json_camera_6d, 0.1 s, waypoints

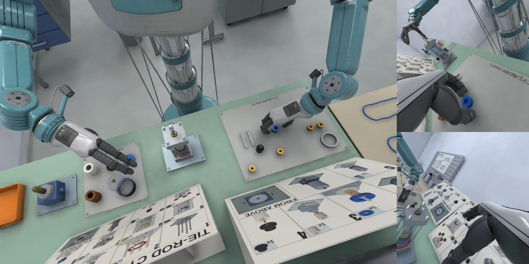R -187 58 512, 54 46 70, 67 27 -69, 96, tips 15 -12 123, 21 106 124, 4 106 125. L 255 -17 707, 10 43 90, 97 -22 0, 43, tips 15 -18 124, 24 -76 125, 6 -76 126. Base. Camera 669, -10 -43 -90
{"right": {"position": [-0.187, 0.058, 0.512], "rotation": [0.510, -0.847, 0.154, 0.666, 0.275, -0.694], "gripper": 0.096, "thumb": [0.015, -0.012, 0.123], "index": [0.021, 0.106, 0.124], "middle": [0.004, 0.106, 0.125]}, "left": {"position": [0.255, -0.017, 0.707], "rotation": [-0.199, -0.874, 0.443, 0.975, -0.223, -0.001], "gripper": 0.043, "thumb": [0.015, -0.018, 0.124], "index": [0.024, -0.076, 0.125], "middle": [0.006, -0.076, 0.126]}, "base": [0.000, 0.000, 0.000]}

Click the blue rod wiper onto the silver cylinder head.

{"right": {"position": [-0.187, 0.059, 0.512], "rotation": [0.510, -0.847, 0.154, 0.666, 0.275, -0.694], "gripper": 0.096, "thumb": [0.015, -0.012, 0.123], "index": [0.021, 0.106, 0.124], "middle": [0.004, 0.106, 0.125]}, "left": {"position": [0.255, -0.017, 0.706], "rotation": [-0.207, -0.875, 0.438, 0.972, -0.234, -0.008], "gripper": 0.037, "thumb": [0.015, -0.023, 0.125], "index": [0.024, -0.071, 0.125], "middle": [0.006, -0.071, 0.126]}, "base": [0.000, 0.000, 0.000]}
